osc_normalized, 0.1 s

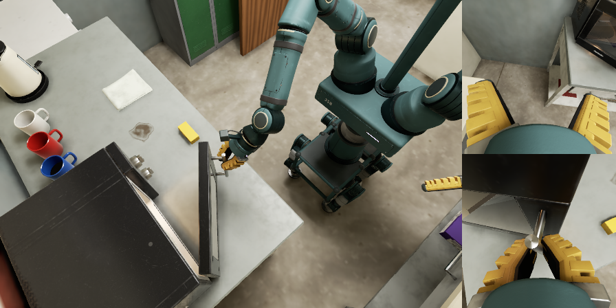R 691 -133 176, 66 -20 -72, -29 -96 0, 7. L 408 348 294, 82 0 -57, 0 -100 0, 87. Camera 869 169 950, -24 -36 -90, -77 64 -5

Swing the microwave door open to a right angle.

[-0.095, 0.117, 0.001, 0.003, -0.004, -0.047, 0.97, 0.000, 0.000, 0.000, 0.000, 0.000, 0.000, -1.00]
